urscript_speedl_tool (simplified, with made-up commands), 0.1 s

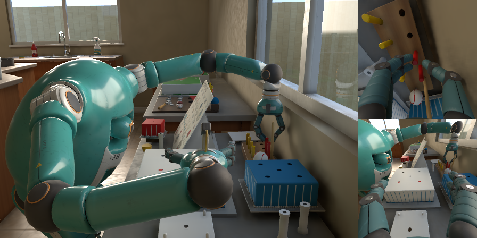R 45 263 692, 0 14 99, 100 0 0, 126, tips 0 -73 145, 12 72 146, -12 71 147. L 326 377 1137, 0 100 0, 91 0 -42, 19, tips 0 19 146, 12 -17 147, -12 -17 147. Base. Camera 474, 0 26 97, 100 2 0

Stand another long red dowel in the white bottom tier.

right: speedl(in_tool([0.000, 0.000, 0.000, 0.00, 0.00, 0.00]), a=5)
right: rq_move(0)
right: set_thumb([0.000, 0.000, 0.000])
right: set_index([0.000, 0.000, 0.000])
right: set_middle([0.000, 0.000, 0.000])
left: speedl(in_tool([-0.002, 0.004, 0.044, 0.00, 0.00, 0.00]), a=5)
left: rq_move(237)
left: set_thumb([0.000, -0.012, 0.000])
left: set_index([0.000, 0.013, 0.000])
left: set_middle([0.000, 0.015, 0.000])
set_base([0.000, 0.000, 0.00])
